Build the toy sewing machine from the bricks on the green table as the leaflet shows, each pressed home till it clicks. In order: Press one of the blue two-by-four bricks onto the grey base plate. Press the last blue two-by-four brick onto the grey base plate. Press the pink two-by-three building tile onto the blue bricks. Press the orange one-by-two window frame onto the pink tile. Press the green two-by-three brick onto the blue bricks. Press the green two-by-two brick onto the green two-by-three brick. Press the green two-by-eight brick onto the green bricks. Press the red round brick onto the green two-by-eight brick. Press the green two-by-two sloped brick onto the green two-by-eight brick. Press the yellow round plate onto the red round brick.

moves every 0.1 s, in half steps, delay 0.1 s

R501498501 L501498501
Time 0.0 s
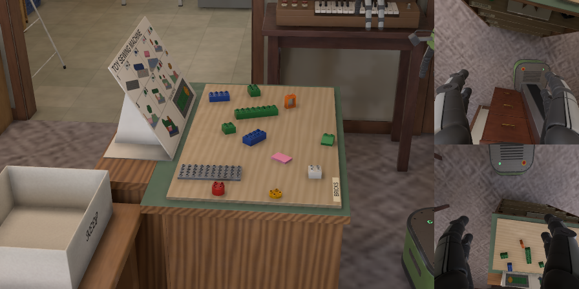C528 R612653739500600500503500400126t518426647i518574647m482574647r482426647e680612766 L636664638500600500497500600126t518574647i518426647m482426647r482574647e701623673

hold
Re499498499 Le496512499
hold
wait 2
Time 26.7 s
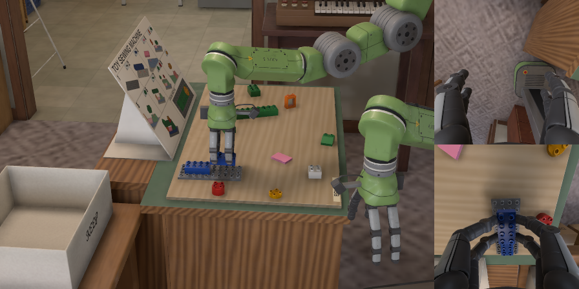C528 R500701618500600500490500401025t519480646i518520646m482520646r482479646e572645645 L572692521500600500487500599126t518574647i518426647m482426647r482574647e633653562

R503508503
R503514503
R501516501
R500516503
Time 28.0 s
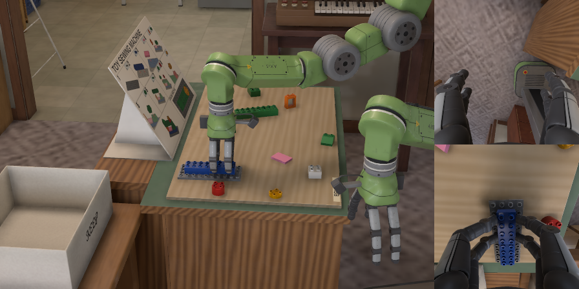C528 R500707618500600500490500401025t519480646i518520646m482520646r482479646e572647645 L572692521500600500487500599126t518574647i518426647m482426647r482574647e633653562

R506500500
R506500502
R504500504
R503500505
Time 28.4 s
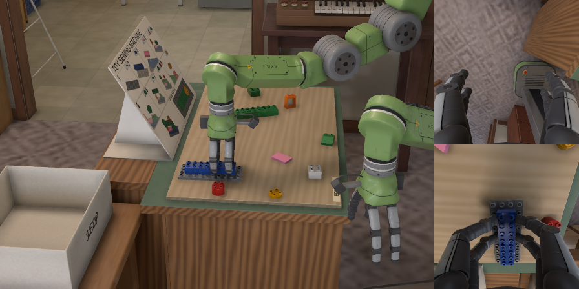C528 R500707618500600500490500401025t519480646i518521646m482520646r482479646e572647645 L572692521500600500487500599126t518574647i518426647m482426647r482574647e633653562

R502500507
R500500506
R499502504
R499502501t500527487m500464481
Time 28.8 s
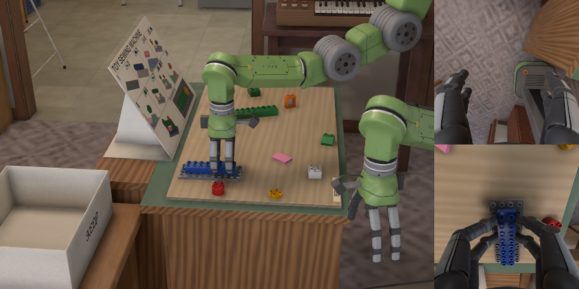C528 R500707618500600500490500401025t519480646i518521646m482520646r482479646e572647645 L573692521500600500487500599126t518574647i518426647m482426647r482574647e633653562

R500504500
R500506500
R500512500
R500520500
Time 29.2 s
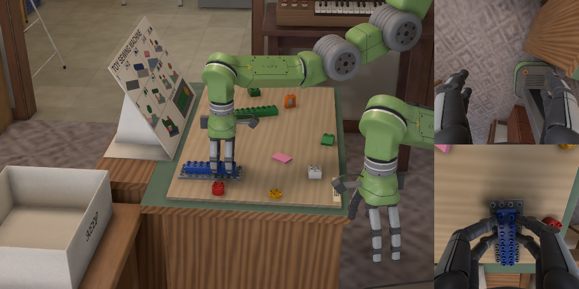C528 R500707618500600500490500401025t519480646i518520646m482520646r482479646e572647645 L573692521500600500487500599126t518574647i518426647m482426647r482574647e633653562

R501526501i500461479m500463481r500537481
R501530501m500462479r500538479
Rt500528487
R501526501t500528486i500461478r500539478
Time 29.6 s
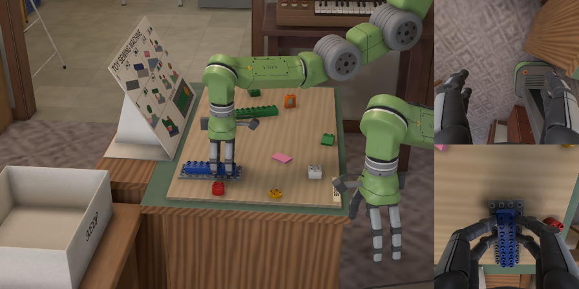C528 R500708618499600500490500401025t519480645i518520645m482520645r482479645e572647645 L573692521500600500487500599126t518574647i518426647m482426647r482574647e633653562

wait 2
R501512501t500515495i500478492m500479492r500521492
R501500501t500500501i500500501m500499500r500501500
R500498500t500499500m500501500r500499500
Rt500499500i500501500m500501500r500499500
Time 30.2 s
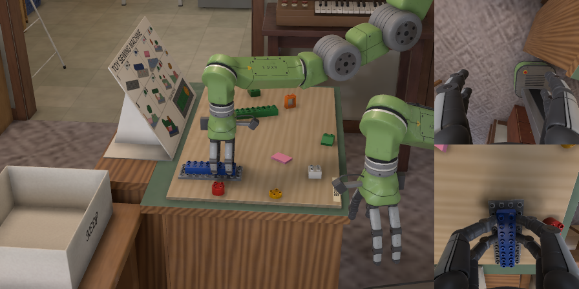C528 R500708618500600500490500401027t519478646i518522646m482521646r482478646e572647645 L572692521500600500487500599126t518574647i518426647m482426647r482574647e633653562

R501500501500500500500t500499500i500501500m500501500r500499500
Rt500498500i500502500m500502500r500499500
Rt500491500i500510500m500510500r500491500
Rt500490500i500512500m500511500
